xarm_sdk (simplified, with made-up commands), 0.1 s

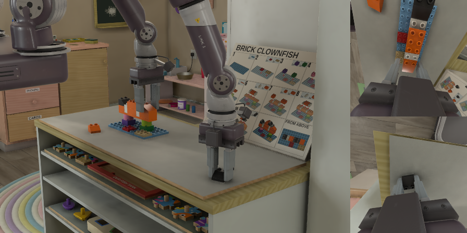R 358 -481 25, 0 0 -100, -30 95 0, 31. L 448 -57 95, 0 0 -100, 100 3 0, 46. Base. Camera -455 -1345 472, 60 76 -25, 79 -62 -1
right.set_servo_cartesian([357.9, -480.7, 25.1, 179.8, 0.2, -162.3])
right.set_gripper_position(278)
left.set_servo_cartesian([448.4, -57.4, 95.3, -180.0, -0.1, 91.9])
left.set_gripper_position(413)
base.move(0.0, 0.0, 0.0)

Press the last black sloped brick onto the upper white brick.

right.set_servo_cartesian([358.3, -477.3, 27.8, 179.8, 0.2, -161.8])
right.set_gripper_position(1)
left.set_servo_cartesian([448.2, -57.7, 97.8, -180.0, 0.0, 91.9])
base.move(0.2, 0.0, 0.0)
